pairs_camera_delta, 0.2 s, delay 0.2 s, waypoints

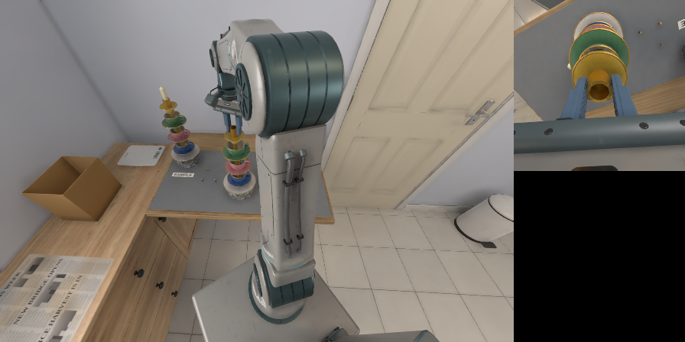R -78 -142 642, 0 67 74, -92 -29 26, 28. Base. Head -31 48. Camera 1554, 0 -67 -74

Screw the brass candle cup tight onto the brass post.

position x=+0 y=+0 z=-1 rotation rx=-0.7 ry=+36.4 rz=+39.9 grip=-10 | base forward=+1 left=+0 turn_left=+0.1 | head pan=+0.1 tilt=+0.0
